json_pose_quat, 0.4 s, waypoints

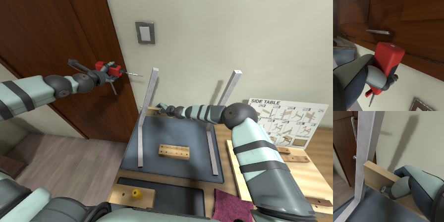R 606 131 154, -9 74 -67, 97 21 11, 10, tips 12 25 104, 18 46 105, 3 48 105, -10 49 102. L 649 318 438, 87 -39 31, -42 -24 87, 10, tips 18 -26 101, 18 -51 104, 3 -46 101, -10 -53 101. Base. Head 6 48. Camera 135 9 700, 67 6 -74, 10 -100 0
{"right": {"position": [0.606, 0.131, 0.154], "rotation": [0.285, -0.555, -0.725, -0.292], "gripper": 0.010, "thumb": [0.012, 0.025, 0.104], "index": [0.018, 0.046, 0.105], "middle": [0.003, 0.048, 0.105], "ring": [-0.010, 0.049, 0.102]}, "left": {"position": [0.649, 0.318, 0.438], "rotation": [0.578, 0.545, 0.214, 0.567], "gripper": 0.010, "thumb": [0.018, -0.026, 0.101], "index": [0.018, -0.051, 0.104], "middle": [0.003, -0.046, 0.101], "ring": [-0.010, -0.053, 0.101]}, "base": [0.000, 0.000, 0.000], "head": [0.097, 0.835]}

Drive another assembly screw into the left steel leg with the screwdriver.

{"right": {"position": [0.601, 0.130, 0.152], "rotation": [0.277, -0.579, -0.705, -0.301], "gripper": 0.000, "thumb": [0.020, 0.069, 0.074], "index": [0.015, 0.019, 0.088], "middle": [0.004, 0.032, 0.096], "ring": [-0.009, 0.041, 0.098]}, "left": {"position": [0.634, 0.344, 0.392], "rotation": [0.567, 0.561, 0.200, 0.568], "gripper": 0.000, "thumb": [0.023, -0.063, 0.081], "index": [0.015, -0.019, 0.088], "middle": [0.004, -0.042, 0.099], "ring": [-0.009, -0.048, 0.099]}}
